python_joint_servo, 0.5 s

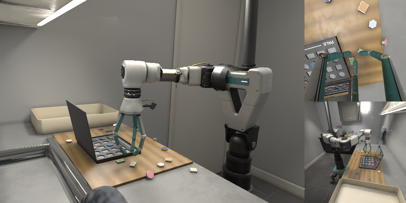R joints 95 34 -84 109 91 -95 30, 579 -77 896, 0 0 -100, 71 71 0, 29, tips 0 -21 199, 18 10 199, -18 11 199. Torso joints 274. Base. Camera 968 600 1228, -57 -81 -18, -82 57 4
arm.servo_j([1.653, 0.590, -1.473, 1.897, 1.581, -1.663, 0.520])
arm.gripper.move(0.029)
arm.move_thumb(0.000, -0.021, 0.199)
arm.move_index(0.018, 0.010, 0.199)
arm.move_middle(-0.018, 0.011, 0.199)
torso.move(0.274)
base.move(0.000, 0.000, 0.000)

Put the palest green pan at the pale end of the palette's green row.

arm.servo_j([1.641, 0.543, -1.476, 1.881, 1.568, -1.653, 0.512])
arm.gripper.move(0.028)
arm.move_thumb(0.000, -0.021, 0.200)
arm.move_index(0.018, 0.010, 0.200)
arm.move_middle(-0.018, 0.010, 0.200)
